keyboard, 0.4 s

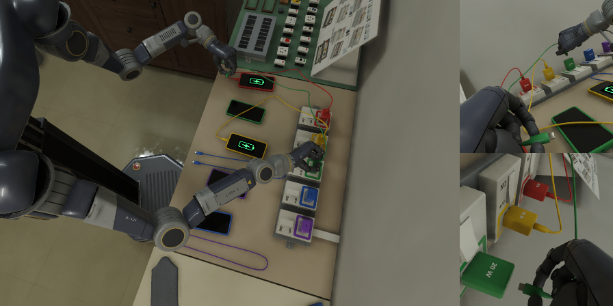R 278 801 272, 89 36 -28, 32 -5 95, 0, tips 18 36 106, 20 57 108, 7 45 61, -10 44 55, -23 43 50. L -33 829 650, 26 82 -52, -78 50 39, 1, tips 17 -35 106, 18 -57 108, 7 -45 62, -10 -43 56, -22 -42 51. Base. Camera 920, -4 93 36, 100 4 0

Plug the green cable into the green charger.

R> s1 x1 L> s1 x1
